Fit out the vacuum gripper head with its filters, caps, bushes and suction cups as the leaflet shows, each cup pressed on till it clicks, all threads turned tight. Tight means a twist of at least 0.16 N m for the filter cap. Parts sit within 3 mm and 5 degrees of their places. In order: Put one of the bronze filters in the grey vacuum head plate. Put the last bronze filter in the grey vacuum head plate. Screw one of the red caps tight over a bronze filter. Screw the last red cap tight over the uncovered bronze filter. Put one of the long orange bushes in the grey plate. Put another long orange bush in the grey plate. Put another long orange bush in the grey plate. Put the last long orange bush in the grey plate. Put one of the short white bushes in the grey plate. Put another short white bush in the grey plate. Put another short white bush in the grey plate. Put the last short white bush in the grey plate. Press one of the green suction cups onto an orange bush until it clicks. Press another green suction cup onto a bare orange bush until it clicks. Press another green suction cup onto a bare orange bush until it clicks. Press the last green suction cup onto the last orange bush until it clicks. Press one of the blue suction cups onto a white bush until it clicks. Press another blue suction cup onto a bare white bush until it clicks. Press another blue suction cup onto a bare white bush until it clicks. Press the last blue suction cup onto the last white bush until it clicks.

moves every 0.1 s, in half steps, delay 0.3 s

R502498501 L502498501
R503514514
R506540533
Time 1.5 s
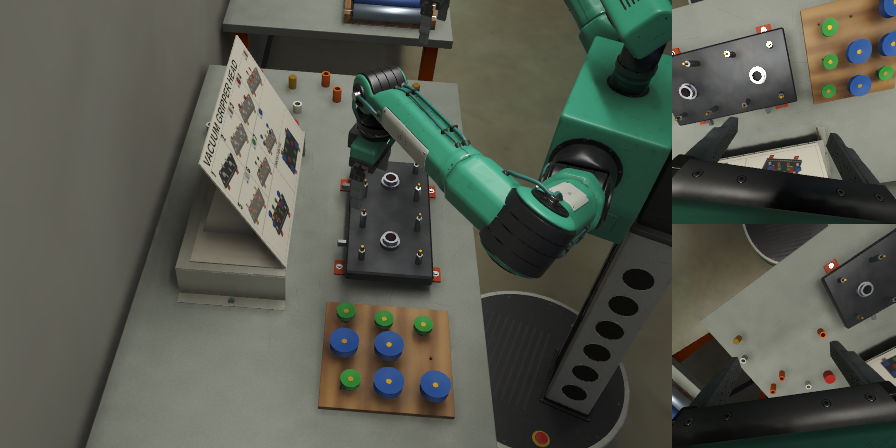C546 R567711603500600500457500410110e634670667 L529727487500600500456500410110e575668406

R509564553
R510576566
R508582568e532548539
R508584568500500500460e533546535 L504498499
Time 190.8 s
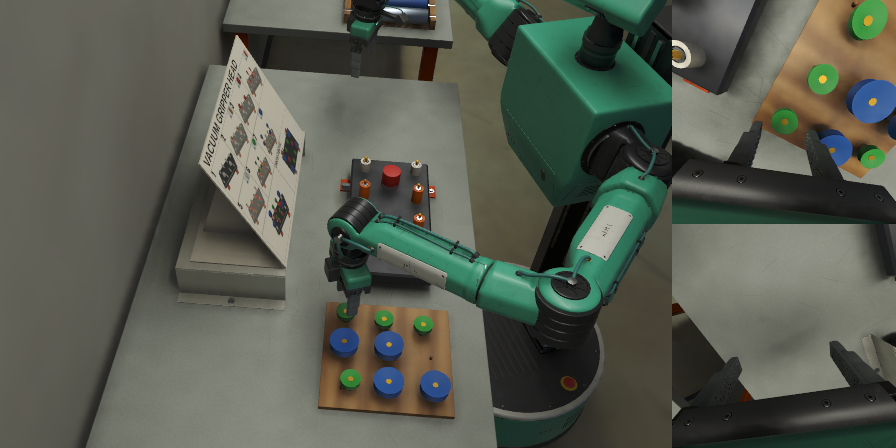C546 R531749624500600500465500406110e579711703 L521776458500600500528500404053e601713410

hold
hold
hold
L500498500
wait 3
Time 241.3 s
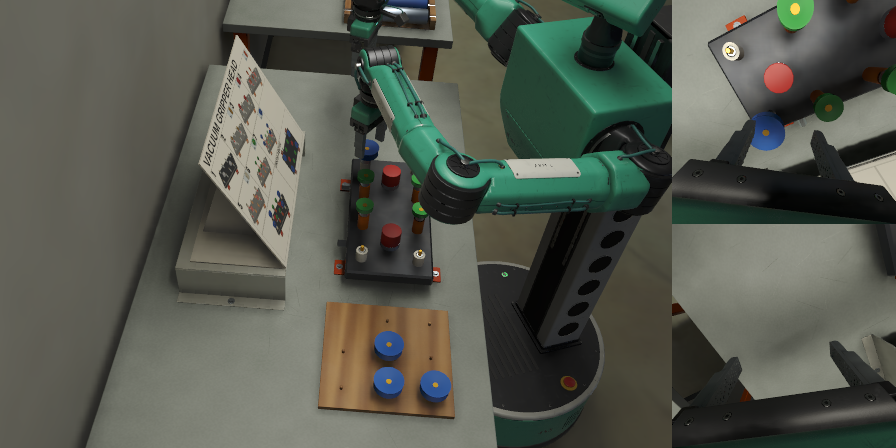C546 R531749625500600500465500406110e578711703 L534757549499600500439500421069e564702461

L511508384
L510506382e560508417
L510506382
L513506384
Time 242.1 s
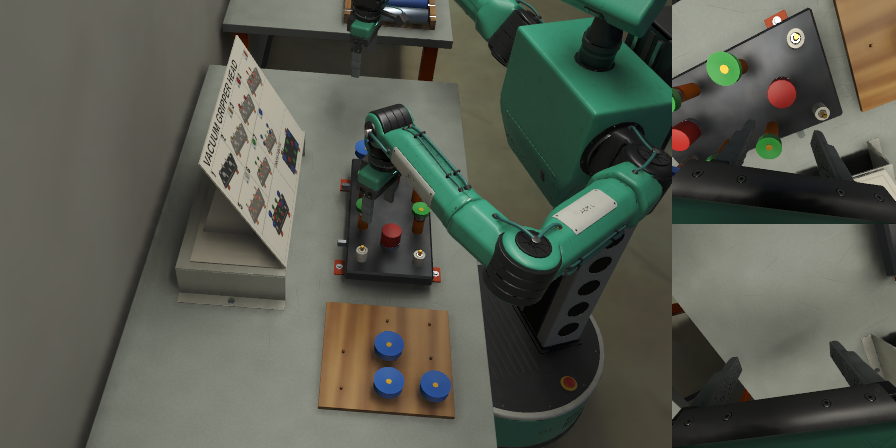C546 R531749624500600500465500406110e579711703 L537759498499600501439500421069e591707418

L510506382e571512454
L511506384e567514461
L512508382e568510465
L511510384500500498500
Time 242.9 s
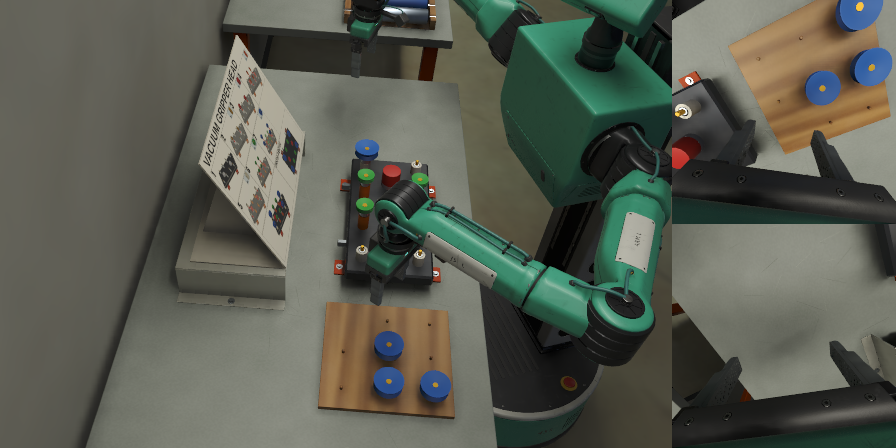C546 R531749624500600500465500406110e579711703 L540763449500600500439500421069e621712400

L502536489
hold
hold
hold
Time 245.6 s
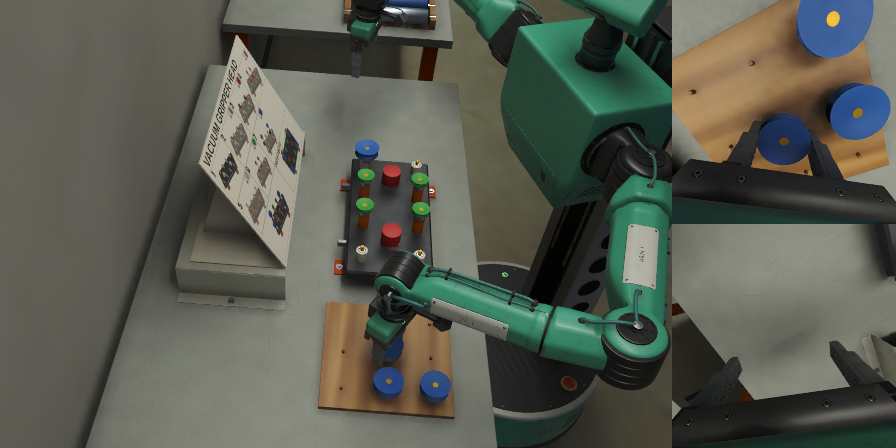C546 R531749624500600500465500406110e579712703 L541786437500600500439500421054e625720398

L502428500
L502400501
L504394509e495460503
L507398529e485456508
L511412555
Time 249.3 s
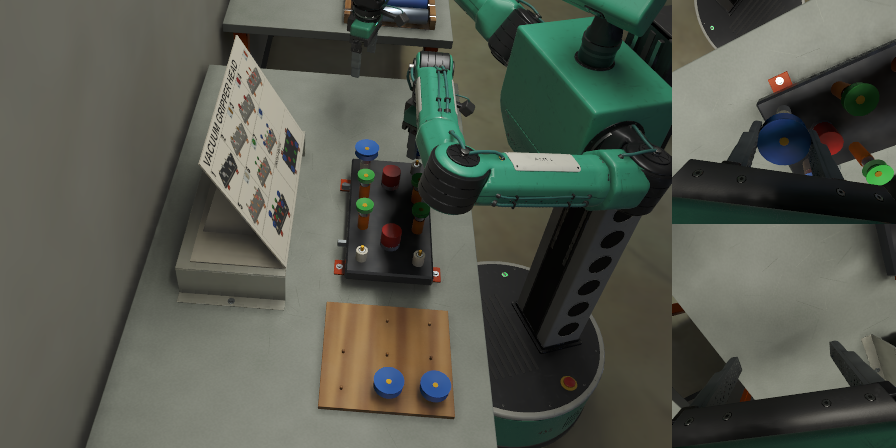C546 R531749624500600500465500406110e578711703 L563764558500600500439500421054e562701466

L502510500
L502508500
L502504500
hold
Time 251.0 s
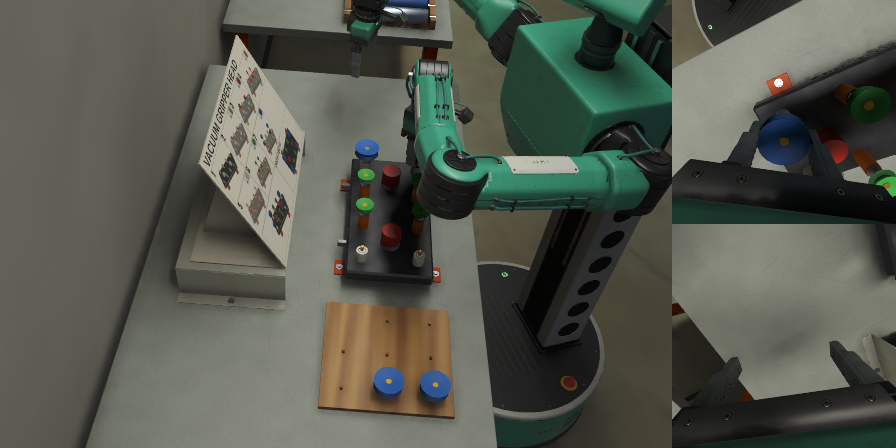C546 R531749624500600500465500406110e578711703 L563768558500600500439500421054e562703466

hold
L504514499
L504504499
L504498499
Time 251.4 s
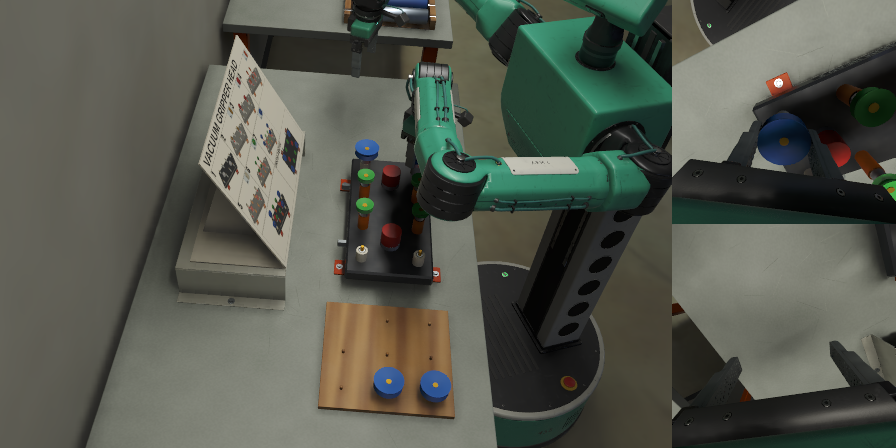C546 R531749624500600500465500406110e578711703 L563769558500600500439500421054e562704466

L504494499
L504492499
hold
hold
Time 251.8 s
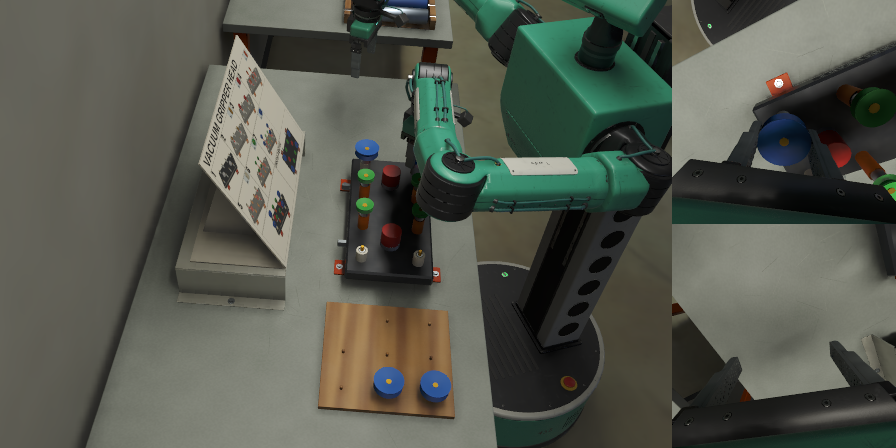C546 R530749624500600500465500406110e578711703 L563770558500600500439500421054e562704466

L504498499
hold
L504498499500500500500
hold
L502498500
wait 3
L502498500500500500515
hold
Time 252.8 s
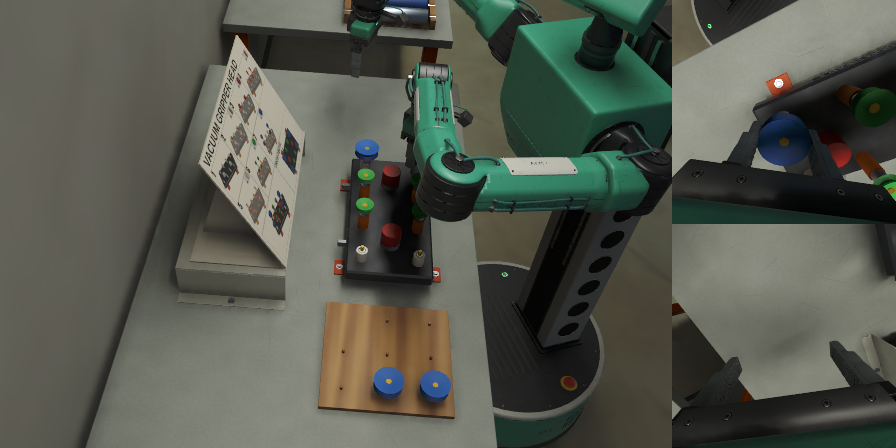C546 R531749624500600500465500406110e578711703 L563770558500600500439500421054e562704466

hold
hold
L503490497
L503456497
L504420491
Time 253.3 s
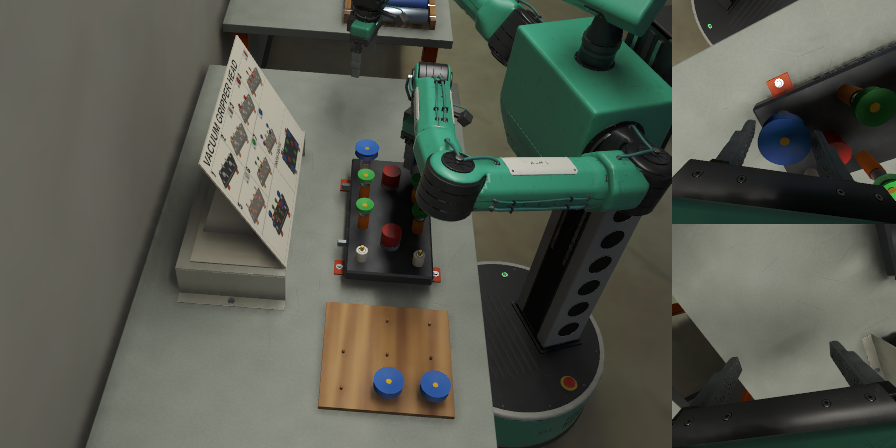C546 R531749624500600500465500406110e578711703 L563769558500600500439500421069e562704466

L503404470
L503414446
L503448413
L502484392e545500398
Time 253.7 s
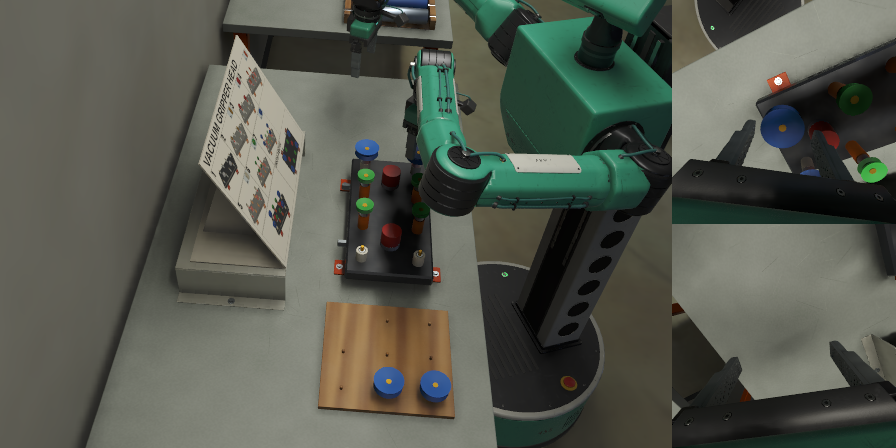C546 R531749625500600500465500406110e578711703 L563756556500600500439500421069e564697463

L502506384e552514393
L502512384e557522397
L502516384e565526397
L500518385e572528400
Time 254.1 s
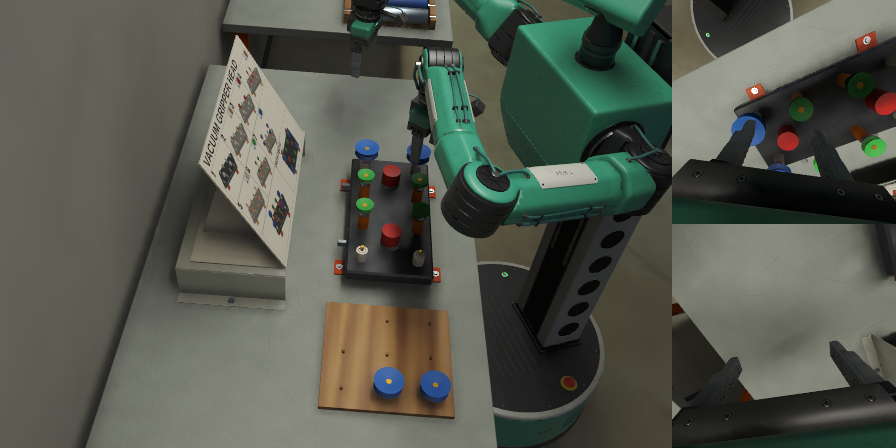C546 R531749624500600500465500406110e578711703 L563750539500600500439500421069e570695449

L502518382e578530407
L502516382e584526414
L502516384e588522423
L501516386
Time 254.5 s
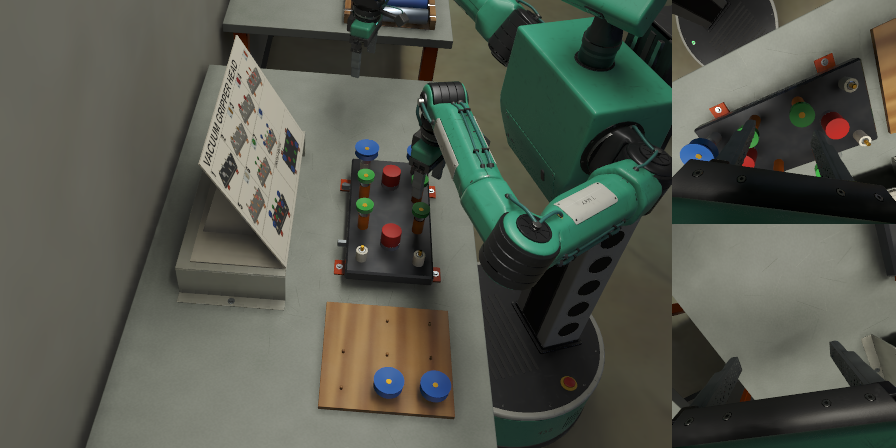C546 R531749624500600500465500406110e579711703 L562754515500600500439500421069e584700427

L503516386
L502516384500500498500
L502516384
L502516382
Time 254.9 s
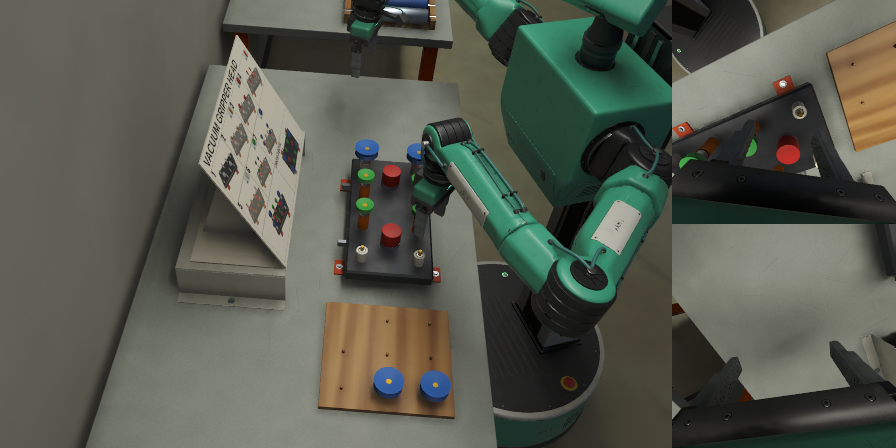C546 R531749624500600500465500406110e579711703 L562757491500600500439500421069e602705410

L500516385e588518466
L502516384e584514473
L501514386e575514479
L501516386e572512482
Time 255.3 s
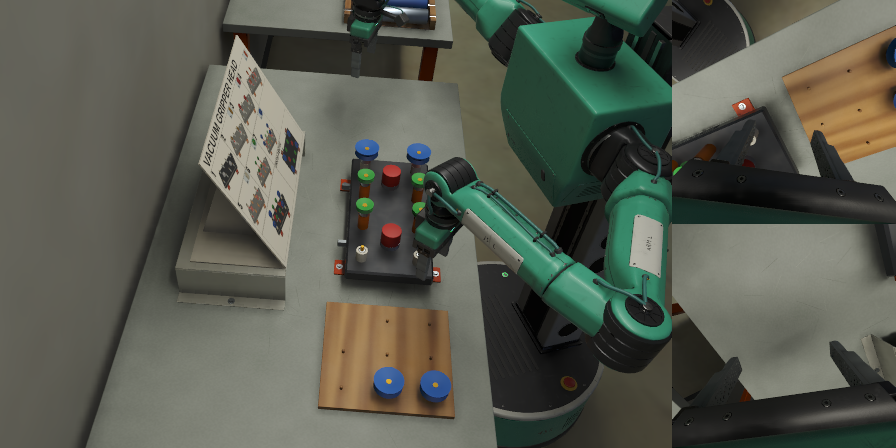C546 R531749624500600500465500406110e579711703 L562761467500600500439500421069e622711399

L501516386
L502516384
L503518386500500500500
L500522393
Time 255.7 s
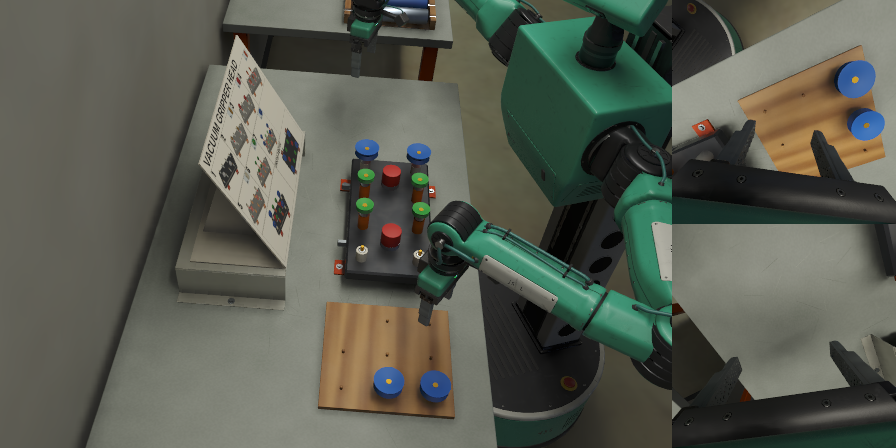C546 R531749624500600500465500406110e579711703 L561764443500600500439500421069e639714394

L501530419
L500534451
L501522479
hold
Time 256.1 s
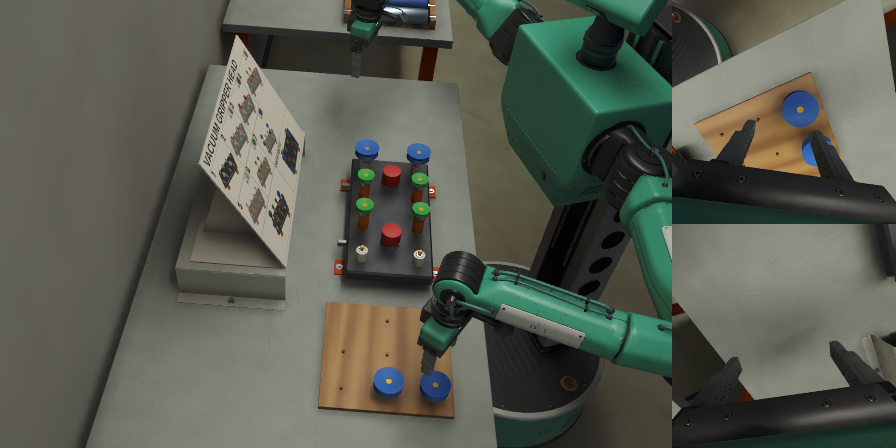C546 R531749624500600500465500406110e579711703 L561769420500600501439501421069e650717393

L502498501
hold
hold
hold
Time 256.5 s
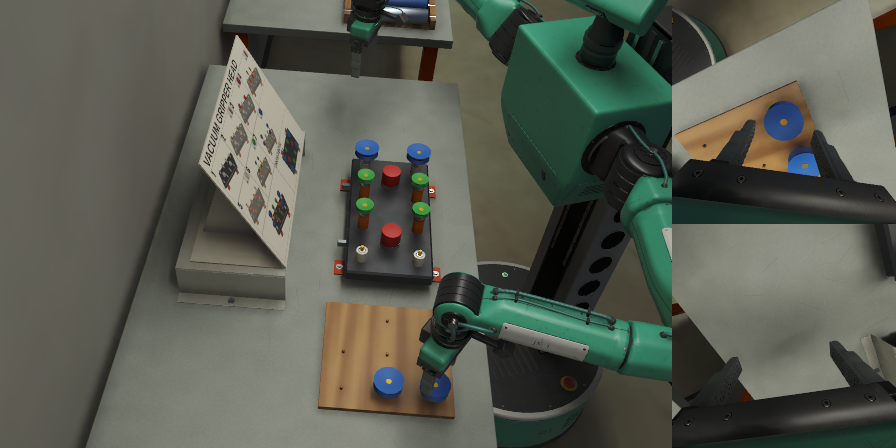C546 R531749624500600500465500406110e579711703 L561773415500600500439500421069e651718393

L500498502
L501498504
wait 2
L502500500
L500510498
L500524498
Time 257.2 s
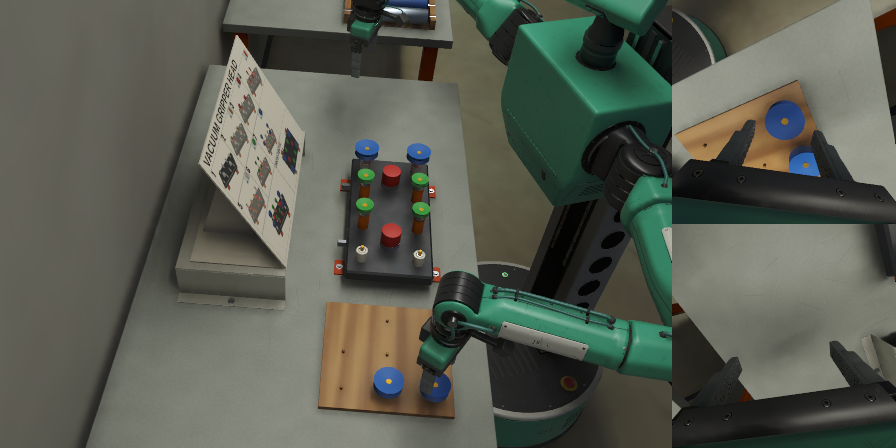C546 R531749624500600500465500406110e579711703 L561773416500600500439500421069e651718393

L500542498
L502552500
L502546500
L502532501e496502499
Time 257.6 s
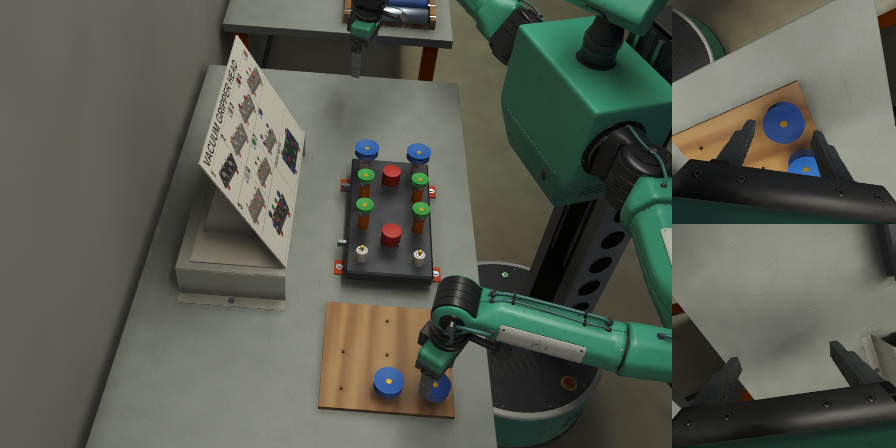C546 R531749624500600500465500406110e579711703 L561777415500600500439500421069e651719393

L502516501
hold
hold
L500498500500500500477
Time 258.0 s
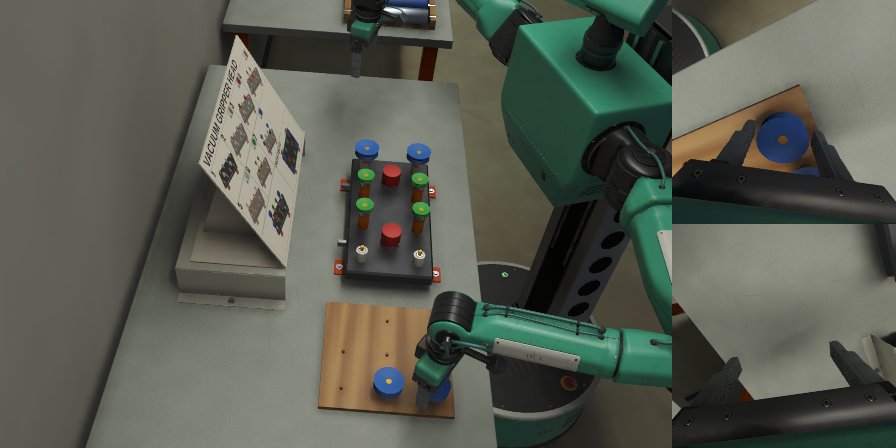C546 R531749624500600500465500406110e579711703 L561786415500600500439500421069e651721393

hold
hold
hold
hold
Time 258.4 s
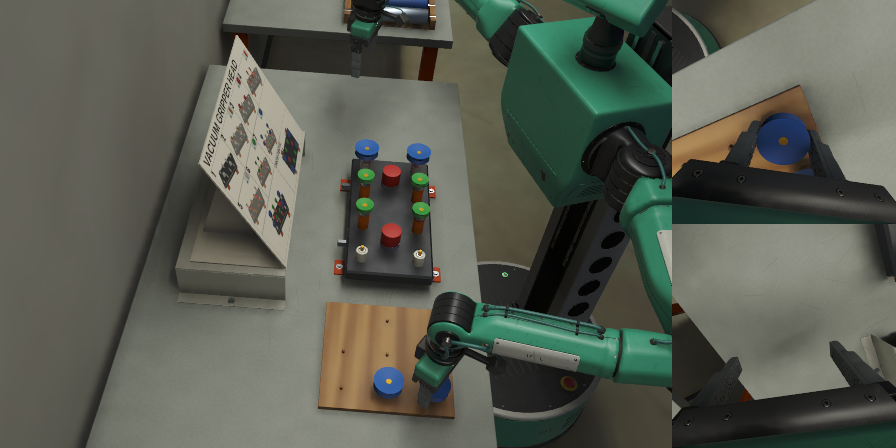C546 R531749624500600500465500406110e579711703 L561786415500600500439500421054e651720393

hold
L503470512
L501442529
L500436560
L499450587
L497462604e454486505
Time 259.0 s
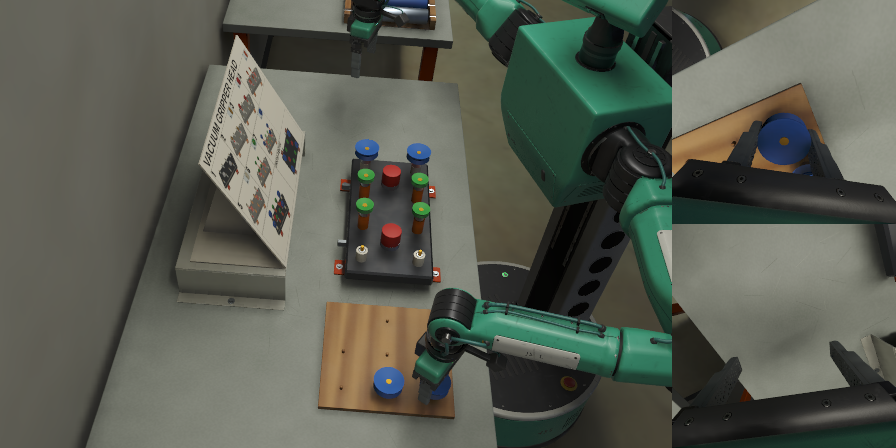C546 R531749624500600500465500406110e579711703 L561782417500600500439500421054e650720393

L497466606500500500500e448484507
L497468606e444484508
L499470605e439486511
L497470606
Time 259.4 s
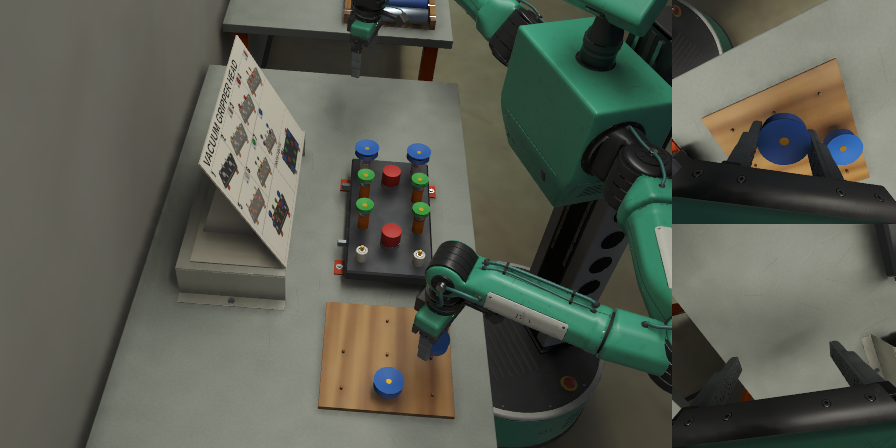C546 R531749624500600500465500406110e579711703 L560773435500600500439500421054e645718393

L497470606
L497468606
L499470605
L499472605e414476537
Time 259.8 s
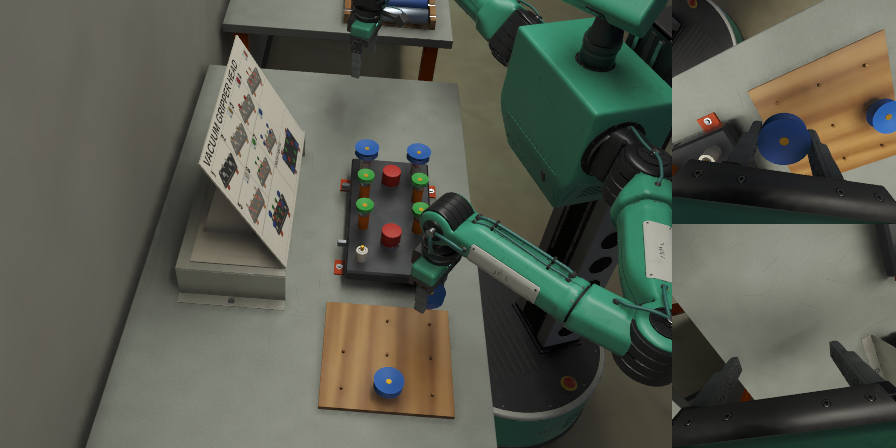C546 R531749624500600500465500406110e579711703 L559766457500600500439500421054e632714396

L498476601e414476544
L499494579e434488535
L500512551500500502500
L502514524
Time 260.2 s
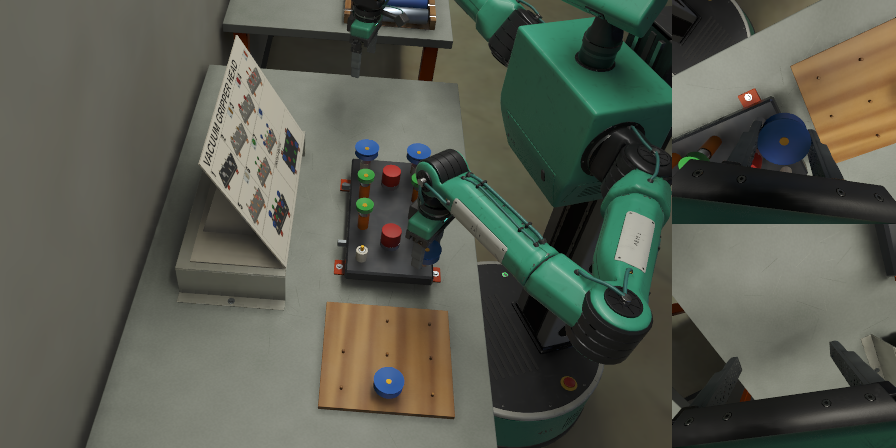C546 R531749624500600500465500406110e579711703 L559760481500600500439500421054e611709404

hold
hold
hold
hold
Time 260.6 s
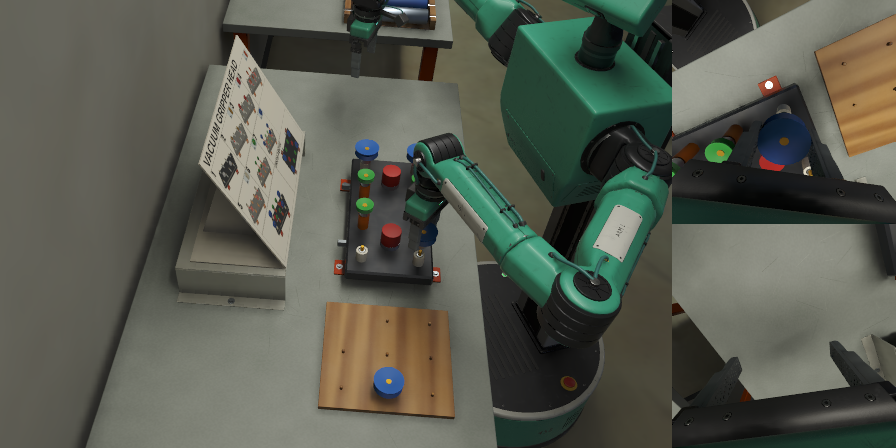C546 R531749624500600500465500406110e579711703 L559762488500600500439500421054e605709408

hold
L501500498
hold
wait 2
L504506499
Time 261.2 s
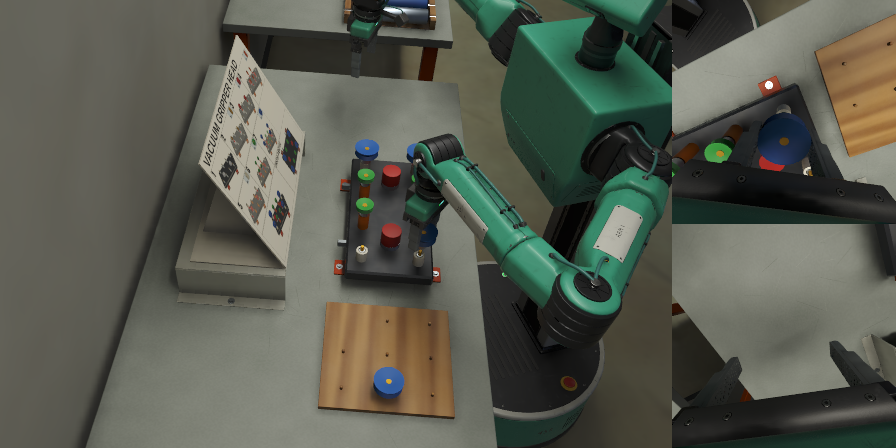C546 R531749624500600500465500406110e579711703 L559762488500600500439500421054e605709408

L504514499
L504514499
L503510497
L504510499
L502510500
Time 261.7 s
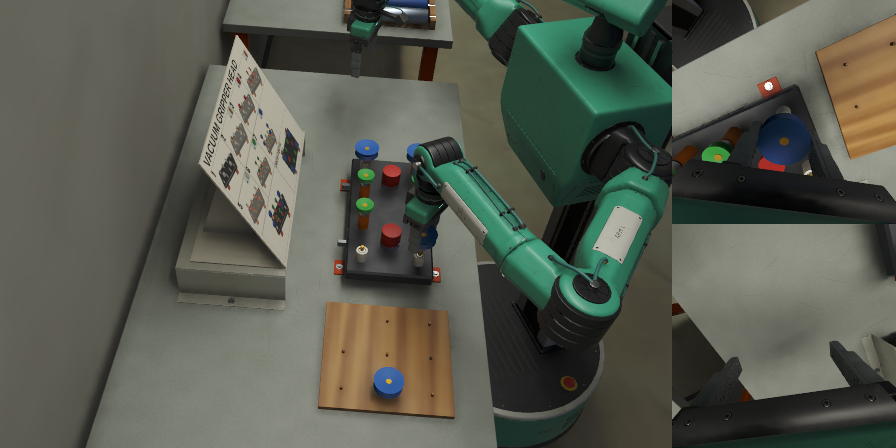C546 R531749624500600500465500406110e579711703 L559765488500600500439500421054e605711407

L502510500
L502508500
L502504500
hold
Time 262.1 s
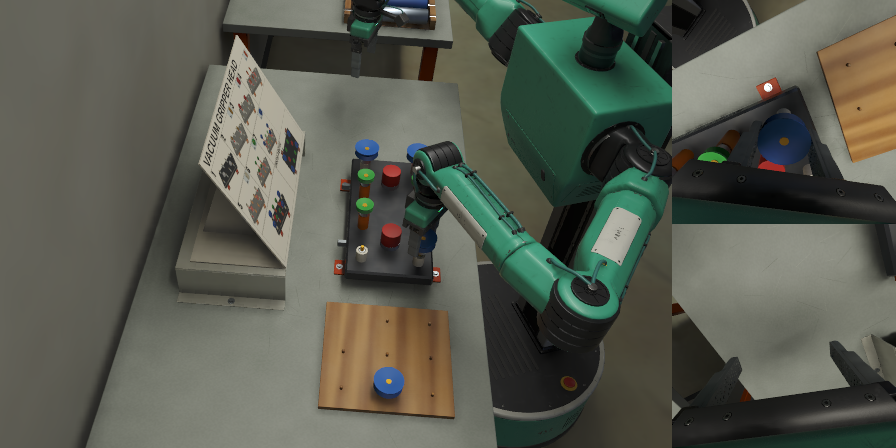C546 R531749624500600500465500406110e579711703 L559767488500600500439500421054e605712407

hold
L502508500
L502516500
L502520500
L502518500
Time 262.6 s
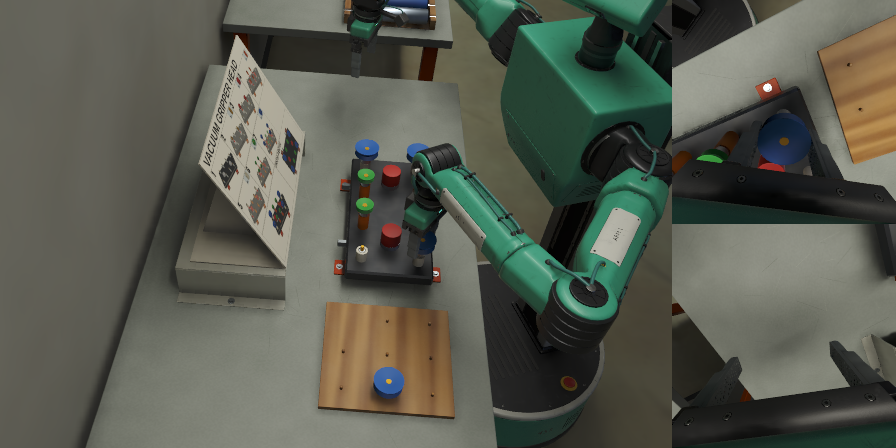C546 R531749624500600500465500406110e579711703 L559768488500600500439500421054e605712407

L501522498
hold
L501514498
L502506500
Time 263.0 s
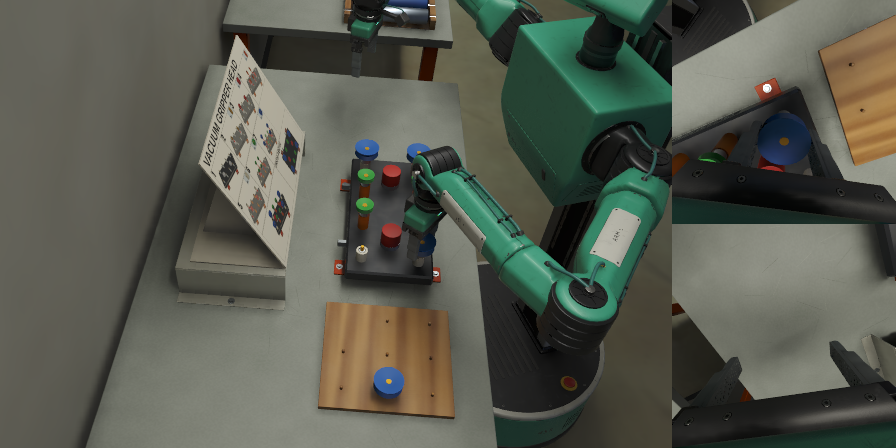C546 R531749624500600500465500406110e579711703 L559769488499600500439499421054e605713407

L502498500
L502494500
hold
L502492500
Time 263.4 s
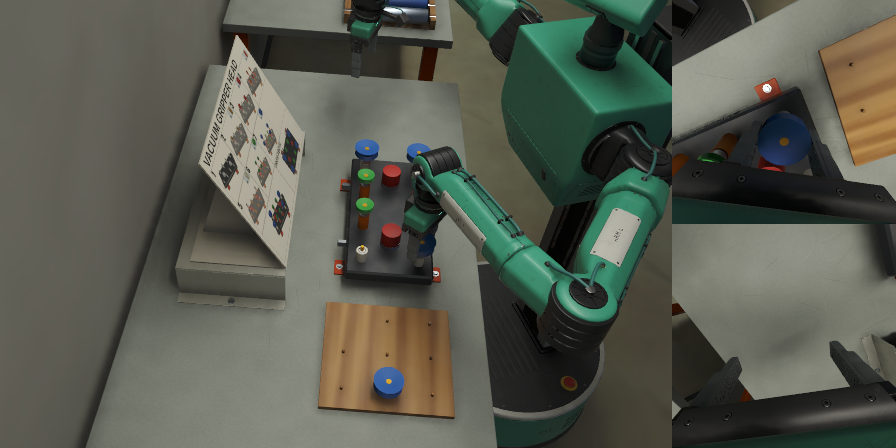C546 R531749624500600500465500406110e578711703 L559769488499600500439499421054e605714407

hold
hold
L502498500
hold
L502498500500500500500
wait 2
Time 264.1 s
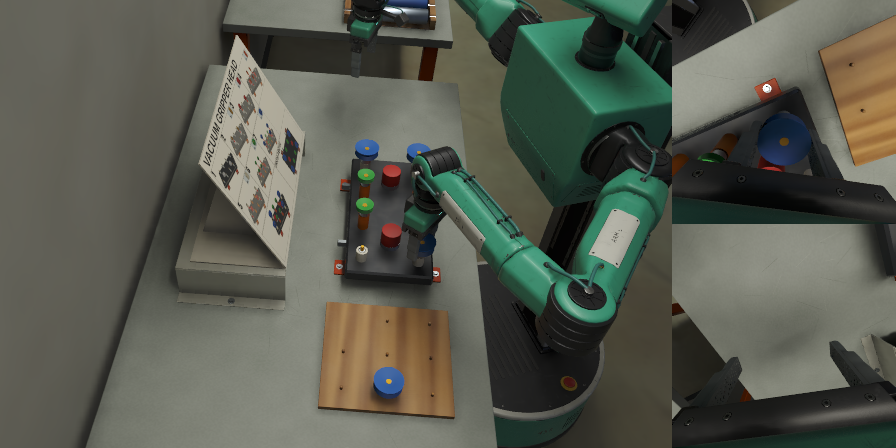C546 R531749624500600500465500406110e579711703 L559769488499600500439499421054e605714407

hold
hold
hold
L502498500500500500515
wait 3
L503492497
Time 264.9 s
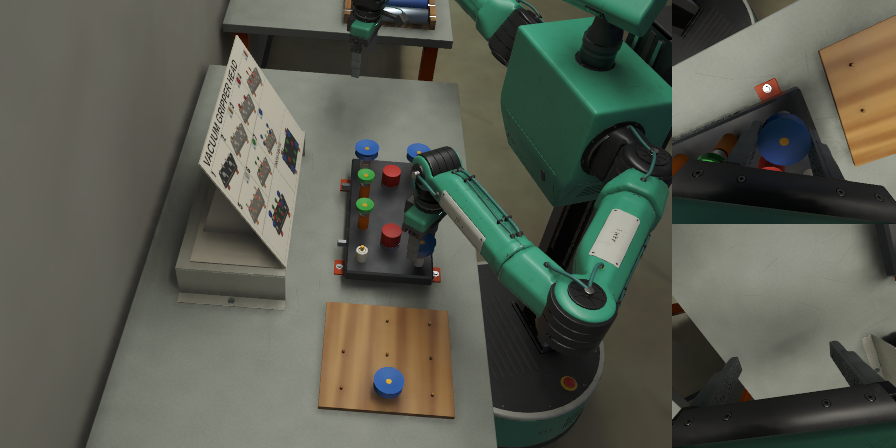C546 R531749624500600500465500406110e579711703 L559769488499600500439499421066e605714407

L502458493
L499430480
L489434447
L481462416
L477492397501500498500
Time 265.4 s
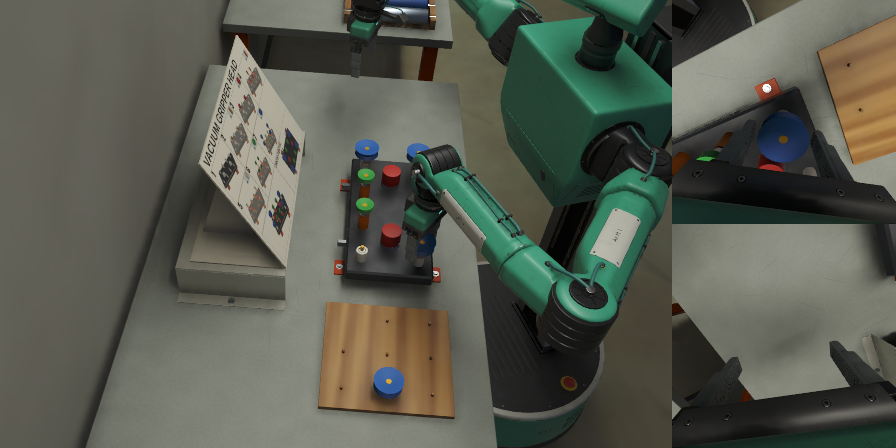C546 R531749624500600500465500406110e579711703 L559766488500600500439500421069e605712407

L475510391e557510474
L475520391
L475518391
L476520393
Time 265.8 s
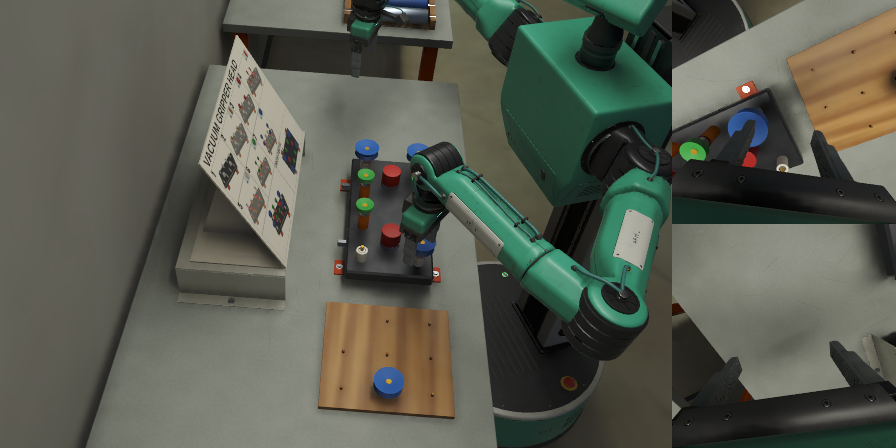C546 R531749624500600500465500406110e579711703 L555757473500600500439500421069e615710402

L474520393
L474520393
L474518393e521506493
L474520395e512500497
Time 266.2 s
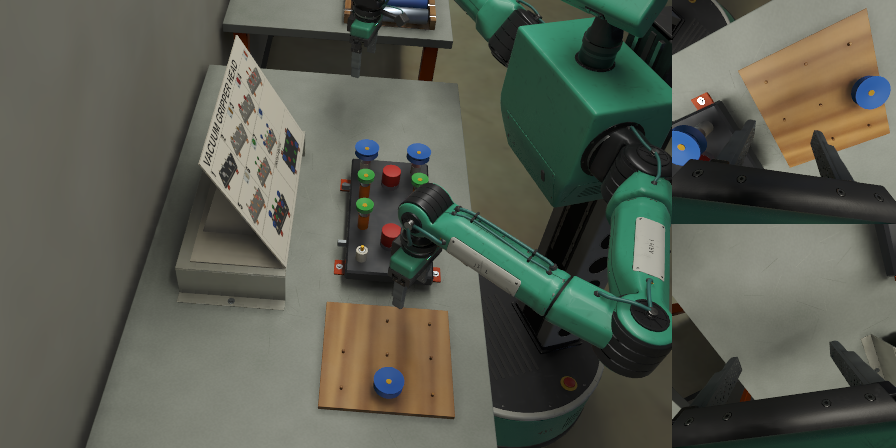C546 R531749624500600500465500406110e579711703 L549762450500600500439500421069e626713398

L476526401
L482534426
L489532453
L497524480
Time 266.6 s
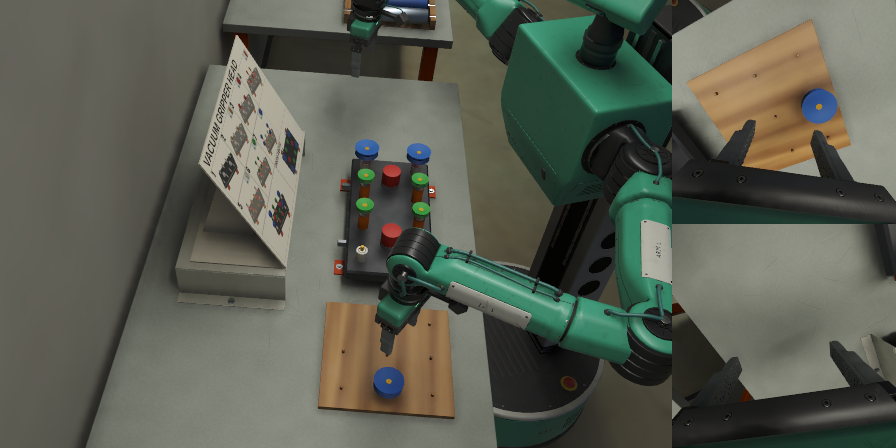C546 R531749624500600500465500406110e579711703 L543766428500600500439500421069e630715396

hold
hold
hold
hold
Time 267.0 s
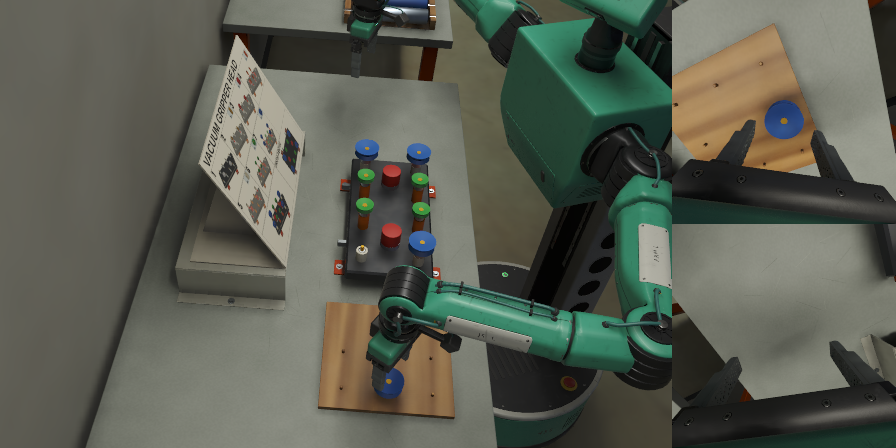C546 R531749624500600500465500406110e578712703 L540773416500600500439500421069e631717396

hold
L500496502
hold
hold
hold
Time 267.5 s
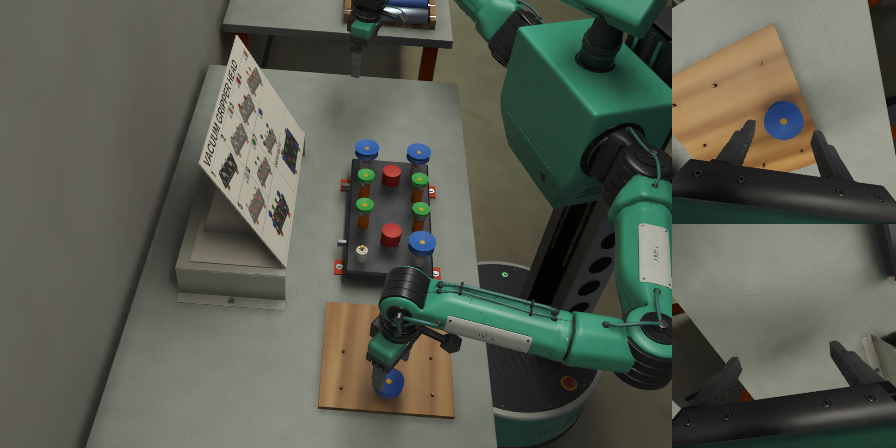C546 R531749624500600500465500406110e578712703 L540773416500600500439500421069e631717396

L502510500
L502524500
L502544500
L500556500
L502552500
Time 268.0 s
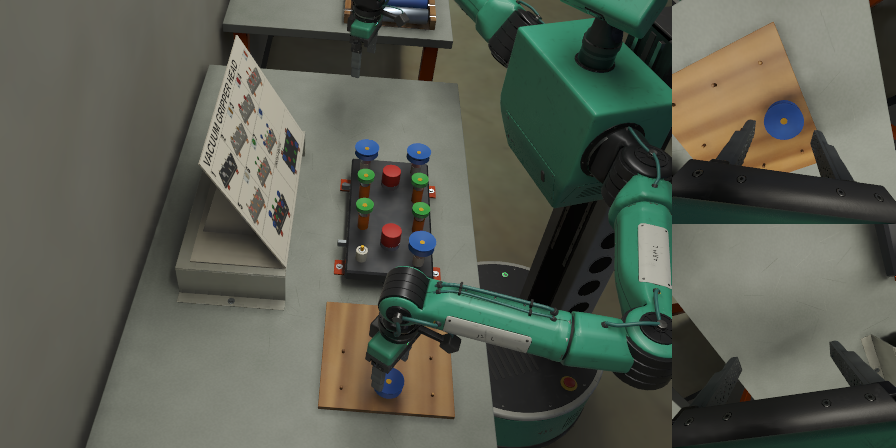C546 R531749624500600500465500406110e578712703 L540774417500600499439500421069e631717396

L502536500
L502516500
hold
hold
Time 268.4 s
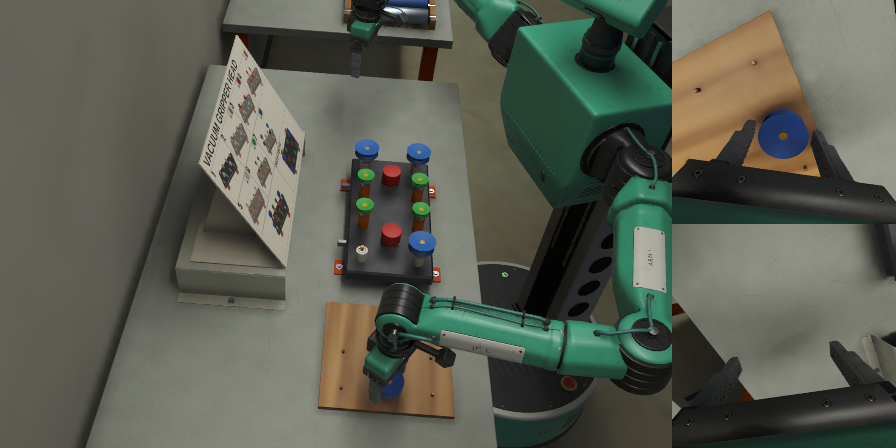C546 R531749624500600500465500406110e578712703 L539784416500600500439500421069e630721396

L502498501500500500477
hold
hold
hold
hold
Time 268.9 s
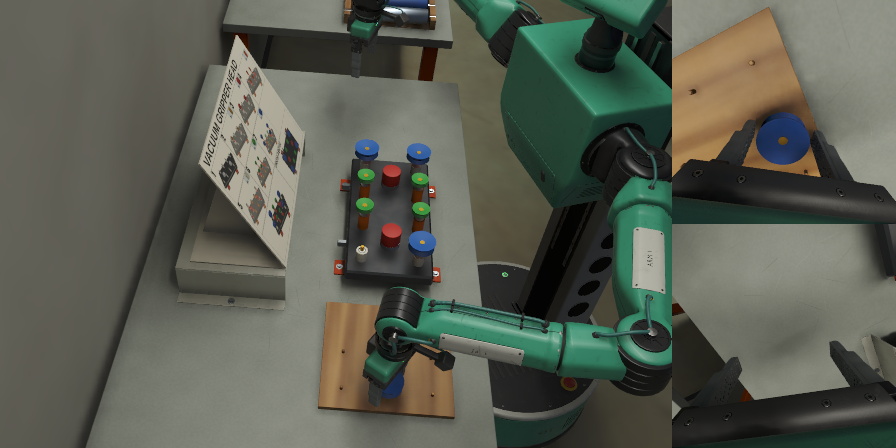C546 R531749624500600500465500406110e578712703 L539786416500600500439500421064e630722396

hold
L499470513
L497442530e488480503
L492436562e475476508
L489450589e464482511
